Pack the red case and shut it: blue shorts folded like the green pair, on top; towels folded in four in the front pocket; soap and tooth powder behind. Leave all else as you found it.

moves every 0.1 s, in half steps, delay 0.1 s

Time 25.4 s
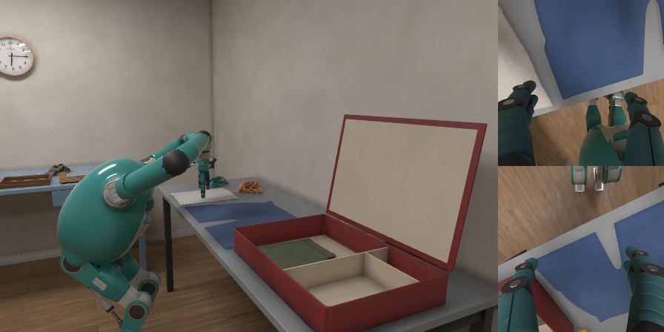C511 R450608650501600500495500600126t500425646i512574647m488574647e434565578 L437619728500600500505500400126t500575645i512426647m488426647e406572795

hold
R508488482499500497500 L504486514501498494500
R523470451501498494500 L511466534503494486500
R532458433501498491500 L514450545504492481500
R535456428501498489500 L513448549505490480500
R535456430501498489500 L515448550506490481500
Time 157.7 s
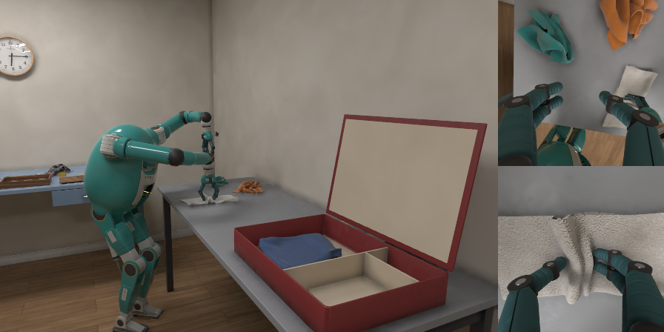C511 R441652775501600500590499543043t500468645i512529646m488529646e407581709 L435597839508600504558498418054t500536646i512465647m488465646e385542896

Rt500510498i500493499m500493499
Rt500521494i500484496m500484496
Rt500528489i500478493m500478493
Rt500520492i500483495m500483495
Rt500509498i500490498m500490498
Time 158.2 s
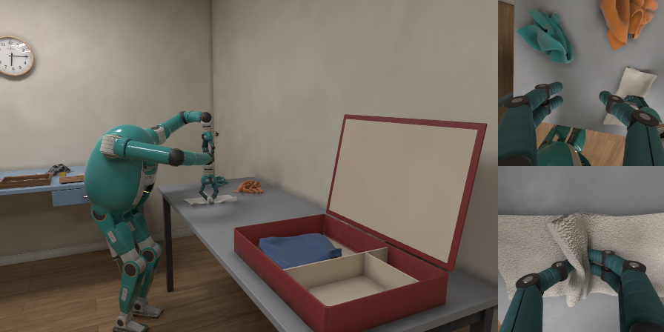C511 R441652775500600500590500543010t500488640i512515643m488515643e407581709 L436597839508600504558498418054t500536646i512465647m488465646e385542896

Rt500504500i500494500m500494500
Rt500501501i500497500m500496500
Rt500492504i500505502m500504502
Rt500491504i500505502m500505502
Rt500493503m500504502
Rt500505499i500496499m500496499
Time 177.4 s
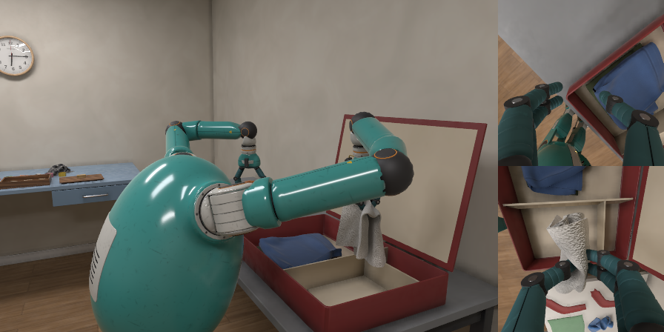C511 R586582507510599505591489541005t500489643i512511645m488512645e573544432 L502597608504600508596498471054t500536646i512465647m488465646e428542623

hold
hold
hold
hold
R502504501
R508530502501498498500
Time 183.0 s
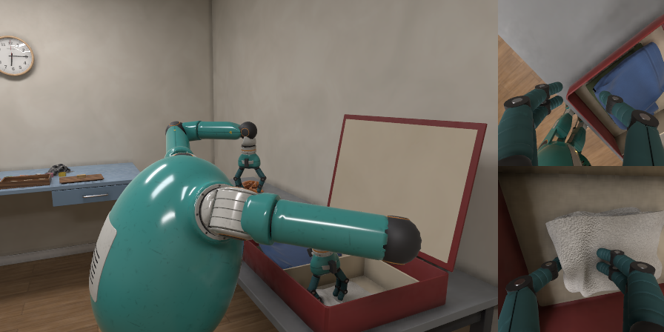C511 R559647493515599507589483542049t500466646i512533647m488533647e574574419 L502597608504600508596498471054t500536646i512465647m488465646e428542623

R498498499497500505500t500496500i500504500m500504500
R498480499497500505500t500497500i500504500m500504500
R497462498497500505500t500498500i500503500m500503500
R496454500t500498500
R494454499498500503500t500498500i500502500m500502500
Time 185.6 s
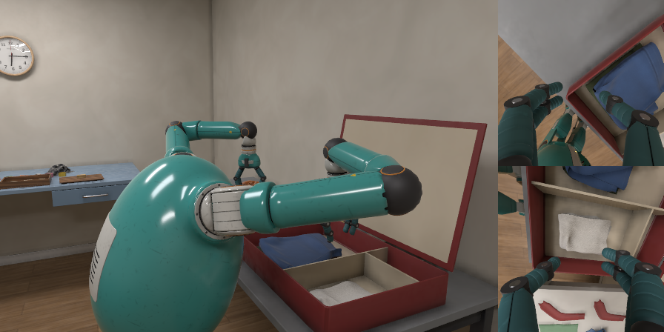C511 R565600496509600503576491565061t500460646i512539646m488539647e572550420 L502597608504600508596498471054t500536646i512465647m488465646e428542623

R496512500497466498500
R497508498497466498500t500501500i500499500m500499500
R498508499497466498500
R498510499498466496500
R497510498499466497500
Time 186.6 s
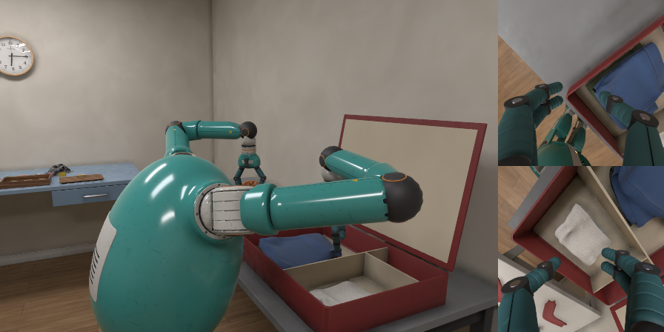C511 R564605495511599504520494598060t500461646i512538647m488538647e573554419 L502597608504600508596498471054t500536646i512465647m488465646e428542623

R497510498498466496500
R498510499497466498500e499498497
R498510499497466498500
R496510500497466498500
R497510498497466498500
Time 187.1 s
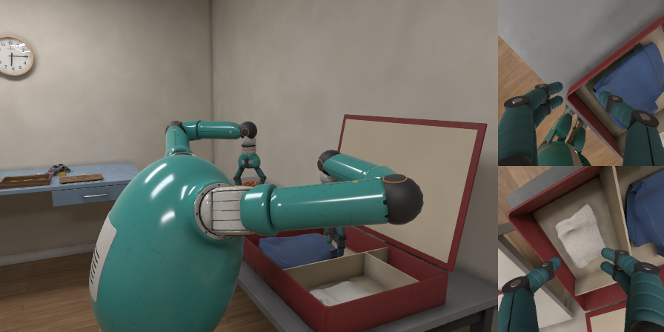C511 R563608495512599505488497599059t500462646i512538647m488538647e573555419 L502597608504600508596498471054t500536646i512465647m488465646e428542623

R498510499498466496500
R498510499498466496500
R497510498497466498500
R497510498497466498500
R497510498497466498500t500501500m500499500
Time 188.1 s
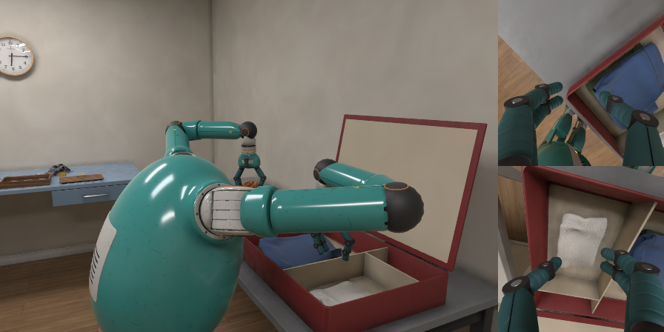C511 R561613494514599506431506572057t500462646i512537647m488537647e573558418 L502597608504600508596498471054t500536646i512465647m488465646e428542623

R496512500496468495500
R497512498496468495500
R497512498495466497500
R497512498495466497500
R497510498497468498500
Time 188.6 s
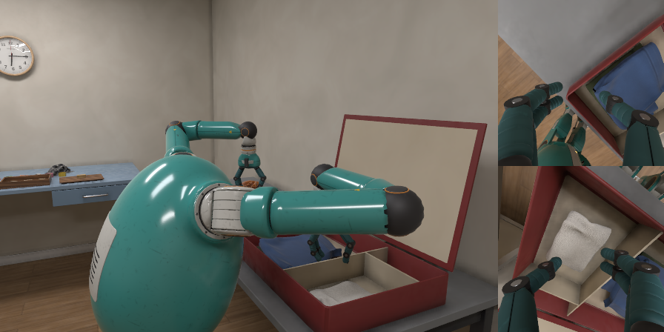C511 R560617494515599506412511547057t500462646i512537647m488537647e573560418 L502597608504600508596498471054t500536646i512465647m488465646e428542623

R495510497497468498500e498496499
R495510497495466497500t500501500
R497512498496466495500i500499500m500499500
R497512498496466495500
R497512498495466497500
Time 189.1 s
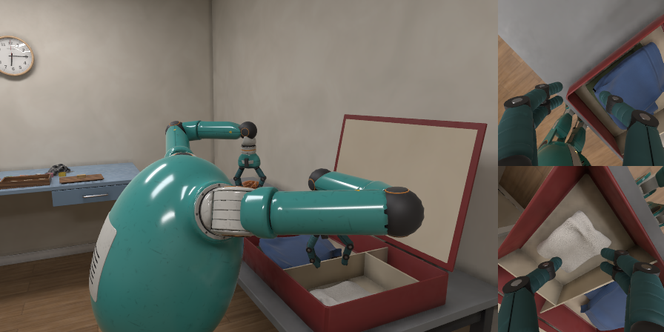C511 R559620493516598507403515517057t500463646i512537647m488537647e573560418 L502597608504600508596498471054t500536646i512465647m488465646e428542623

R494510499497468498500
R494512499497468498500
R497512498495466497500
R497512498495466497500
R497512498495468497500
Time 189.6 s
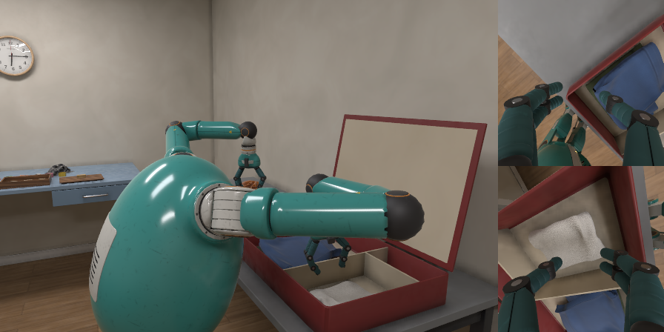C511 R558623493517598507403518485056t500463646i512536647m488536647e573562418 L502597608504600508596498471054t500536646i512465647m488465646e428542623

R497512498496468495500
R495514497498468496500
R495526497498478499500
R495538497498492499500
R495544497499496497500
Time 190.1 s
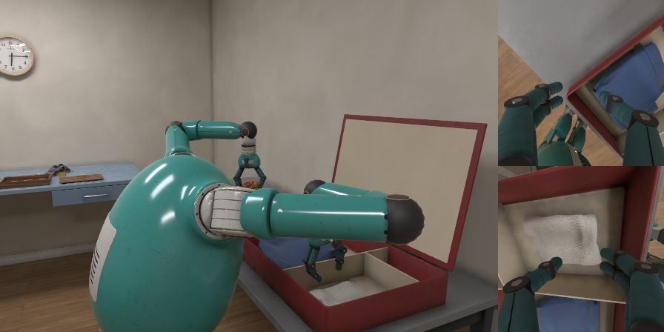C511 R557628492517598508410519461056t500463646i512536647m488536647e573565417 L502597608504600508596498471054t500536646i512465647m488465646e428542623

R495546497
R495546497501498498500
R495542497501498498500
R497526498
hold
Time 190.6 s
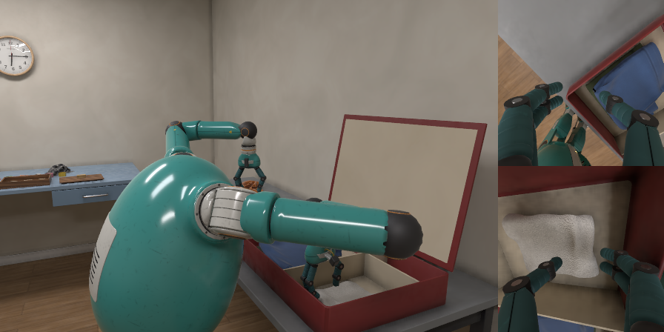C511 R556640491519598509411521459056t500463646i512536647m488536647e573572418 L502597608504600508596498471054t500536646i512465647m488465646e428542623

hold
R500500500
R502502501
R503512502
R505524503
R507530504
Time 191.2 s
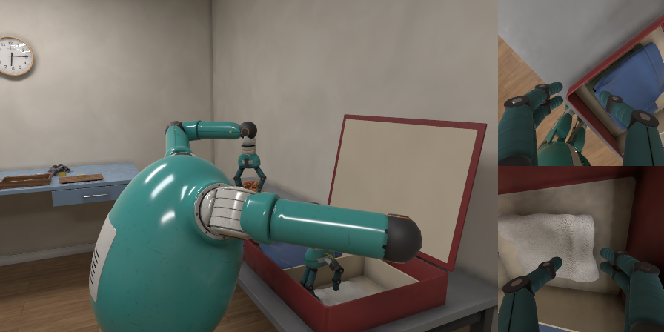C511 R556643492519598509411521459056t500463646i512536647m488536647e573574418 L502597608504600508596498471054t500536646i512465647m488465646e428542623

R509528505
R506522501
R503520499
R500518500
R500514500
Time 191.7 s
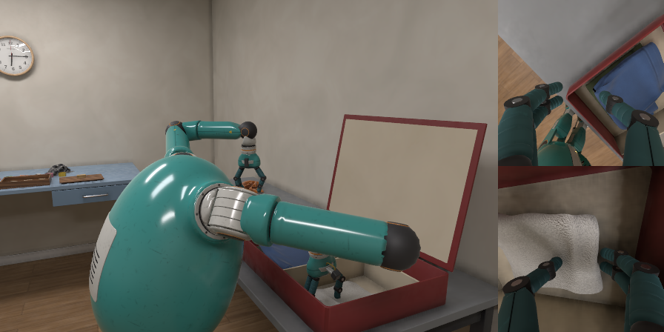C511 R558649492519598509411521459056t500463646i512536647m488536647e573578418 L502597608504600508596498471054t500536646i512465647m488465646e428542623

R500508500
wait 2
Rt500502500i500497500m500497500
Rt500509498i500494499m500493499
Rt500517496i500487498m500487498
Rt500521495i500484497m500484497
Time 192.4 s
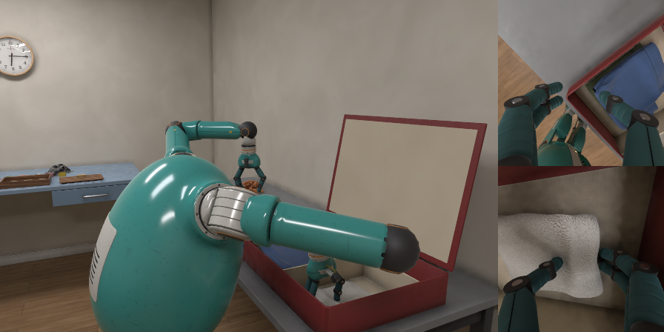C511 R558650492519598509411521459047t500468645i512532646m488532646e573579418 L502597608504600508596498471054t500536646i512465647m488465646e428542623

Rt500514497i500489498m500489498
Rt500506500i500494500
Rt500501501m500497501
Rt500498501i500501501m500501501
Rt500492502i500506501m500505501
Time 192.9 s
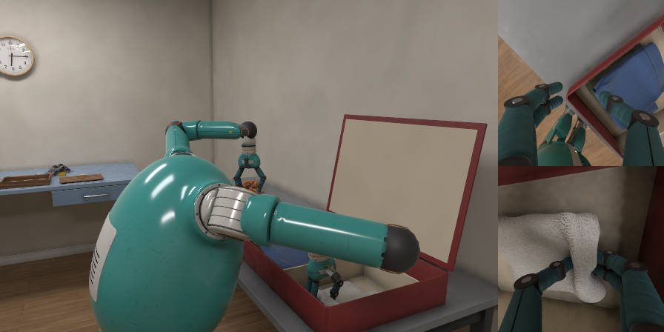C511 R557650492519598509411521459022t500481643i512520645m488520645e573579418 L502597608504600508596498471054t500536646i512465647m488465646e428542623

R500502500t500489502i500509501m500508501
Rt500489502i500508501m500508501
Rt500491502i500505501m500505501
Rt500498501i500500501m500500501
Rt500506499i500495499m500494499
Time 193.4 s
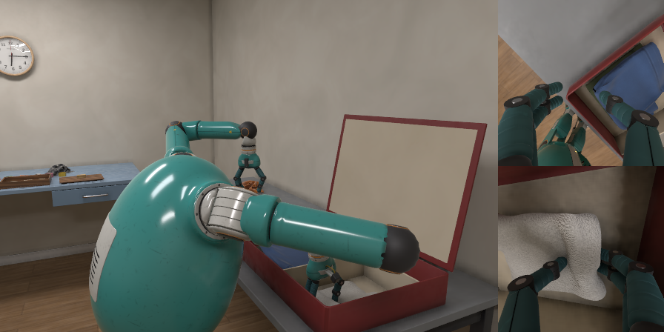C511 R557650492519598509411521459041t500470645i512529646m488529647e573579418 L502597608504600508596498471054t500536646i512465647m488465646e428542623

Rt500514497i500489498m500489498
Rt500518494i500487496m500487496
Rt500514496i500490498m500490498
Rt500506499i500495500m500495500
Rt500502501i500499501m500498501
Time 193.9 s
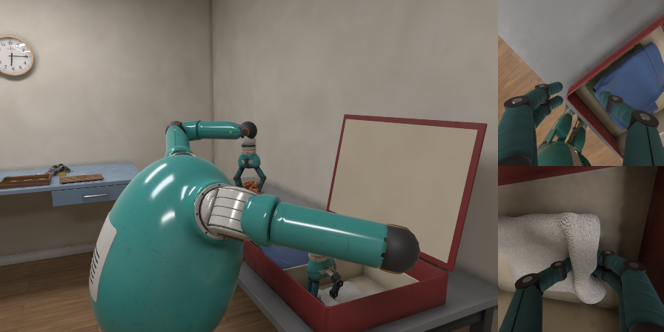C511 R557650492519598509411521459016t500484643i512517645m488517645e573579418 L502597608504600508596498471054t500536646i512465647m488465646e428542623

Rt500500501i500501501m500500501
Rt500497502i500502501m500502501
Rt500495502i500503502m500503501
Rt500496502m500502501
Rt500503499i500497499m500496499
Rt500509497i500492497m500491497
Rt500512496i500490497m500489497
Rt500513495i500490497m500489497
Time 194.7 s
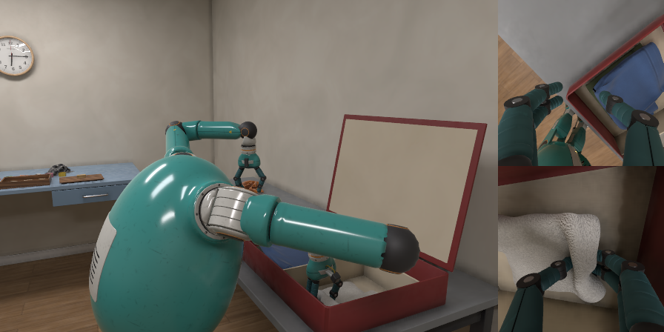C511 R558650492519598509411521459015t500484644i512516645m488516645e573579418 L502597608504600508596498471054t500536646i512465647m488465646e428542623

Rt500519492i500486495m500485495
Rt500520490i500485494m500484493
Rt500522489i500484494m500483493
hold
Rt500522489m500483493
Ri500485494
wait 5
R503486502499500502500
R509470505
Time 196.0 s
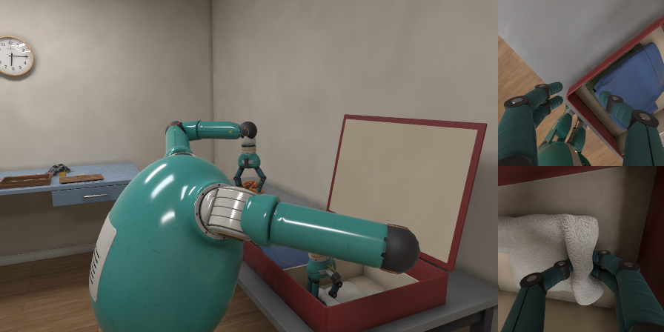C511 R558650492519598509411521459008t500487643i512512645m488513645e573578418 L502597608504600508596498471054t500536646i512465647m488465646e428542623

R514462508498500503500i500484494e504466505
R514460508i500484493
R512460507498500503500t500522488m500482493
R513460505
R524446511501502503500
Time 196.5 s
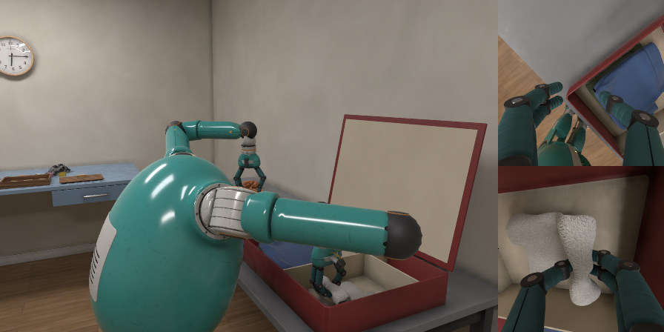C511 R561639494516598507411518458008t500487643i512512645m488513645e573570419 L502597608504600508596498471054t500536646i512465647m488465646e428542623

R532432516501504503500
R538426517499506502500
R537426519499506502500
R536426518499506502500
R536426518501506503500
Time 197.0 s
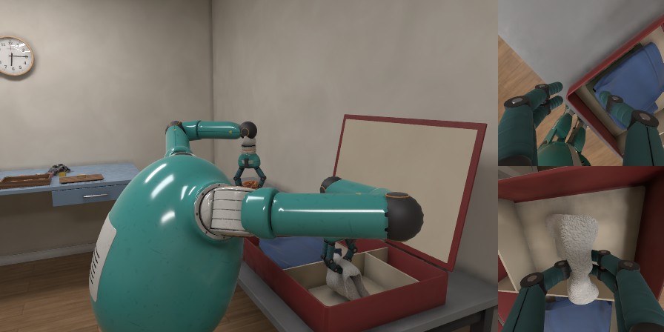C511 R570621498514599507409516462008t500487643i512512645m488512645e574560420 L503597608504600508596498471054t500536646i512465647m488465646e428542623

R538424517501506503500
R537430516499508502500
R529450514501518503500
R519474511503530502500m500482492
R517486507504534500500e499486506
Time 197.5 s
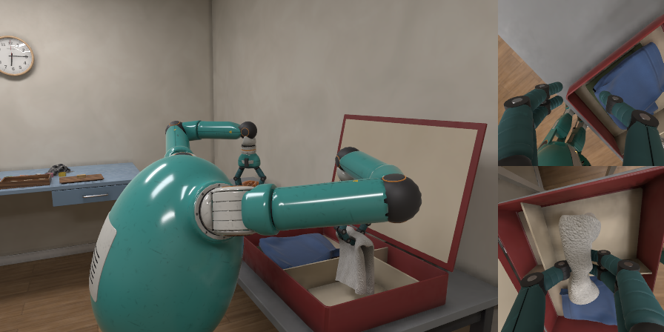C511 R578604502512599506405513473007t500488643i512512645m488512645e574554424 L502597609504600508596498471054t500536646i512465647m488465646e428542623

R515486506504536500500i500484493
R515484506503538502500
R514486508503536502500
R516486509504536500500
R517486507506536501500
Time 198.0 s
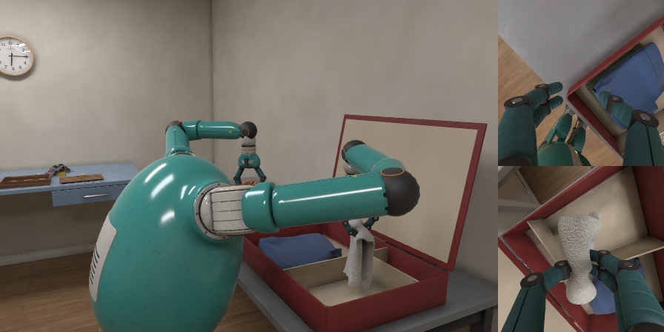C511 R582600504512599506401512506007t500488643i512512645m488512645e574552426 L503597608504600508596498471054t500536646i512465647m488465646e428542623

R515486506505536503500i500484493
R515486506503536502500
R515486506503536502500
R517486507504536500500
R514484508504536500500
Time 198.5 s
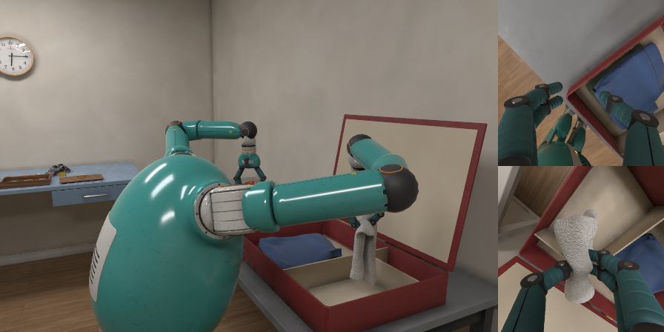C511 R586596506512599506408509539007t500488643i512512645m488512645e574550429 L503597608504600508596498471054t500536646i512465647m488465646e428542623

R514484508505536503500
R515486506505536503500e499490509
R517486507503536502500e498484508
R517484507504536500500e499488511
R514484508504536500500
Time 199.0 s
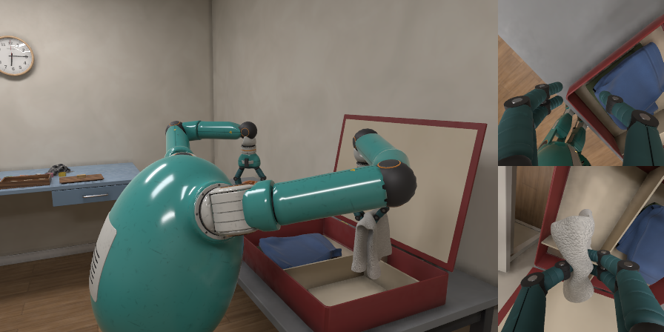C511 R591592508512599506426505567006t500488643i512511645m488512645e574548431 L503597608504600508596498471054t500536646i512465647m488465646e428542623

R515488506503536502500
R517486507505536503500
R517484507506536501500
R515484506504536500500
R514492508505536503500t500522489
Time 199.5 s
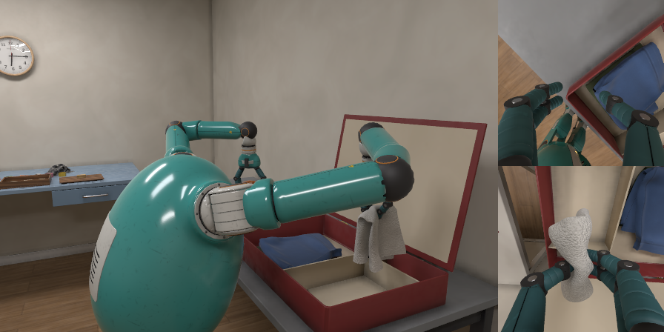C511 R595588510513599506453500588006t500488643i512511645m488512645e574546434 L503597608504600508596498471054t500536646i512465647m488465646e428542623

R514498508505538503500
R514500508506538501500
R515500506504538500500
R517502507504538500500e499494509
R517500507506538501500e499492506
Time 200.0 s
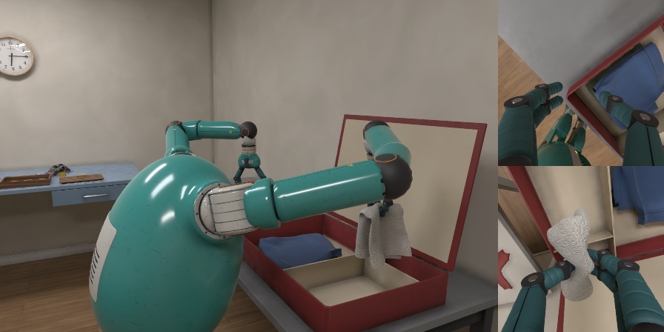C511 R599588512513599506486495599006t500489643i512512645m488512645e574546437 L502597608504600508596498471054t500536646i512465647m488465646e428542623

R515498506506538501500i500483493
R514500508505538503500
R514500508505538503500
R515500506506538501500m500482492
R515500506506538501500
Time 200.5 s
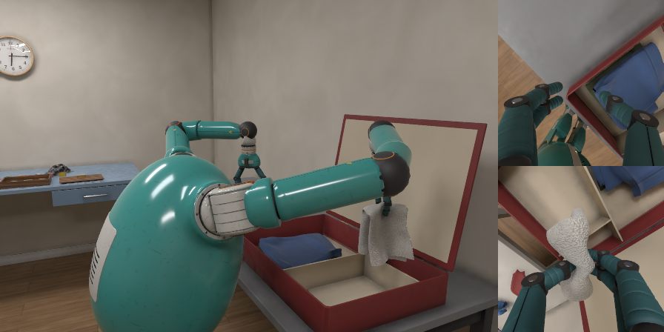C511 R603588514513599507521490597006t500489643i512512645m488512645e574546439 L502597609504600508596498471054t500536646i512465647m488465646e428542623

R515500506506538501500
R514500508506538501500
R514500508505538503500
R517500507505538503500t500522488
R517500507504538500500
